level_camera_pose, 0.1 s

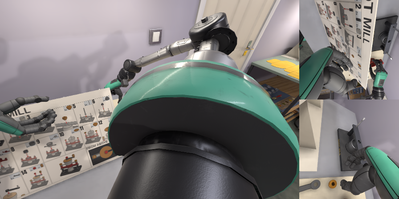R -167 453 542, 1 100 0, -100 1 4, 36, tips 15 21 124, 24 72 125, 6 72 125, -10 40 66, -22 39 60. L -301 281 303, 54 17 83, 4 -98 18, 30, tips 15 -24 124, 21 -69 126, 4 -69 125, -12 -70 122, -28 -72 109. Base. Head -73 38. Camera 565, 3 62 78, 100 -4 0
R458613385501600500400501504036t500500500i500500500m500500500r500500500l500500500 L425570326554517583504402518030t500500500i500500500m500500500r500500500l500500500 B500500500 E500500

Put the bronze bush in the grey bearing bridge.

R462618386501600500401501487036l500500501 L425570326553517583504402518030i500501500
